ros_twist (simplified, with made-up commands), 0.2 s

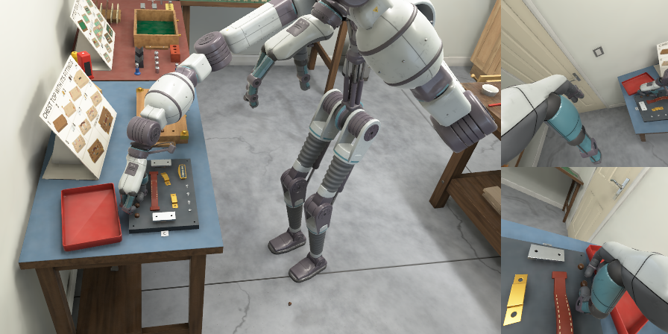R 877 64 823, 0 1 -100, 76 65 1, 13, tips 24 34 133, 26 82 135, 8 55 93. L 646 427 1415, 0 0 -100, -100 0 0, 119, tips 21 14 152, 30 -130 154, 6 -130 154. Base. Camera 1181 1109 1906, -45 -63 -64, -86 51 10

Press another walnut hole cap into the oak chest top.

right_twist: {linear: {x: 0.000, y: 0.002, z: -0.002}, angular: {x: 0.00, y: 0.00, z: 0.00}}
right_gripper: {position: 0.010}
right_thumb: {thumb_x: 0.000, thumb_y: 0.016, thumb_z: 0.000}
right_index: {index_x: 0.000, index_y: -0.017, index_z: 0.000}
right_middle: {middle_x: 0.000, middle_y: 0.000, middle_z: 0.000}
left_twist: {linear: {x: 0.000, y: 0.000, z: 0.000}, angular: {x: 0.00, y: 0.00, z: 0.00}}
left_gripper: {position: 0.119}
left_thumb: {thumb_x: 0.000, thumb_y: 0.000, thumb_z: 0.000}
left_index: {index_x: 0.000, index_y: 0.000, index_z: 0.000}
left_middle: {middle_x: 0.000, middle_y: 0.000, middle_z: 0.000}
cmd_vel: {linear: {x: 0.000, y: 0.000}, angular: {z: 0.00}}
